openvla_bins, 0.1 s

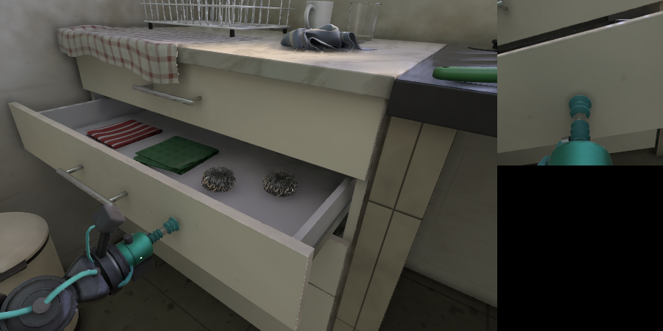R -119 94 463, 60 -36 71, 80 31 -51, 40. Camera 337, 3 -88 -47

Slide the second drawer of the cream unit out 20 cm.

128 128 128 128 128 128 255
